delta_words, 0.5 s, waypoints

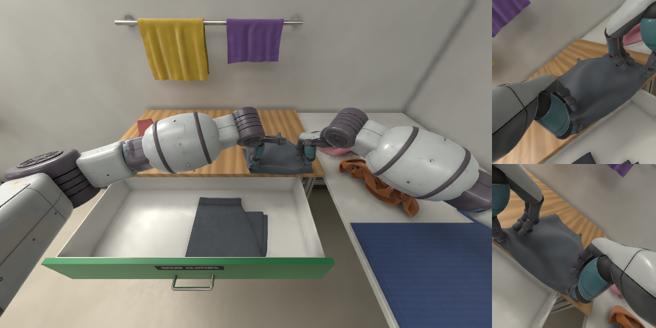R 230 464 533, 0 100 3, -15 -3 99, 24, tips 21 35 153, 30 80 154, 6 80 154. L 41 466 532, 0 100 1, -14 1 -99, 24, tips 21 -35 153, 30 -80 155, 6 -80 154. Base. Head 0 42. Camera 674, 0 67 74, 100 0 0

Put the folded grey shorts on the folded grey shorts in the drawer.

R left 2 up 48 away 9 tipnear 1 ccw 2 open 11t500494500i500506500m500506500 L left 2 up 45 away 9 tipnear 1 cw 2 open 11t500504500i500494500m500494500
